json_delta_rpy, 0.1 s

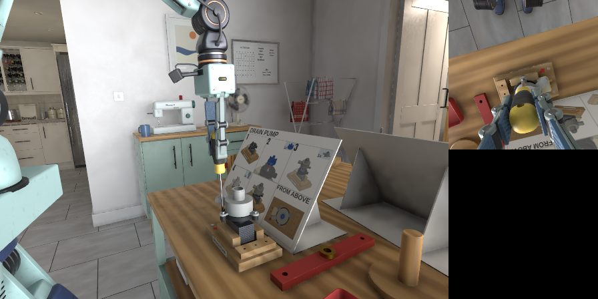R 475 60 263, 1 1 -100, -22 98 0, 30. Base. Camera 362 -501 374, 22 95 -20, 97 -23 -4

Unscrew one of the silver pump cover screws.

{"arm": {"position": {"x": 0.1, "y": -1.2, "z": 0.0}, "rotation": {"roll": 0.2, "pitch": 0.0, "yaw": 12.7}, "grip": 0.15}}
